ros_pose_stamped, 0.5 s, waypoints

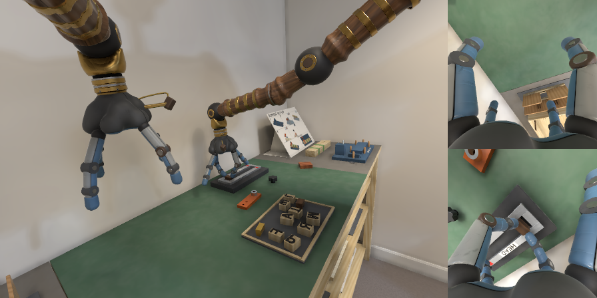R 808 -296 53, -10 2 -99, 97 -22 -11, 28, tips 0 -25 176, 141 0 162, 0 23 175, -142 0 162. L 760 193 248, 4 -8 -100, -98 -18 -2, 195, tips 0 110 179, 110 0 179, 0 -110 179, -110 0 179. Base. Camera 343 473 401, 51 -83 -25, -86 -50 -10
right_pose: {position: {x: 0.8082, y: -0.2962, z: 0.0532}, orientation: {x: -0.780, y: -0.624, z: 0.034, w: 0.041}}
right_gripper: {position: 0.0280}
right_thumb: {thumb_x: 0.0000, thumb_y: -0.0249, thumb_z: 0.1761}
right_index: {index_x: 0.1411, index_y: 0.0000, index_z: 0.1617}
right_middle: {middle_x: -0.0001, middle_y: 0.0228, middle_z: 0.1751}
right_ring: {ring_x: -0.1416, ring_y: 0.0000, ring_z: 0.1615}
left_pose: {position: {x: 0.7601, y: 0.1932, z: 0.2483}, orientation: {x: 0.768, y: -0.639, z: 0.040, w: 0.019}}
left_gripper: {position: 0.1954}
left_thumb: {thumb_x: 0.0000, thumb_y: 0.1098, thumb_z: 0.1788}
left_index: {index_x: 0.1098, index_y: 0.0000, index_z: 0.1788}
left_middle: {middle_x: 0.0000, middle_y: -0.1098, middle_z: 0.1788}
left_ring: {ring_x: -0.1098, ring_y: 0.0000, ring_z: 0.1788}
base: {forward: 0.0000, left: 0.0000, turn_left: 0.000}

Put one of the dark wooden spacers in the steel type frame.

right_pose: {position: {x: 0.8082, y: -0.2962, z: 0.0552}, orientation: {x: -0.780, y: -0.624, z: 0.025, w: 0.031}}
right_gripper: {position: 0.0220}
right_thumb: {thumb_x: 0.0000, thumb_y: -0.0221, thumb_z: 0.1753}
right_index: {index_x: 0.1263, index_y: 0.0000, index_z: 0.1715}
right_middle: {middle_x: 0.0000, middle_y: 0.0196, middle_z: 0.1739}
right_ring: {ring_x: -0.1281, ring_y: 0.0000, ring_z: 0.1711}
left_pose: {position: {x: 0.7605, y: 0.1929, z: 0.2490}, orientation: {x: 0.768, y: -0.639, z: 0.040, w: 0.018}}
base: {forward: -0.0001, left: 0.0003, turn_left: 0.000}
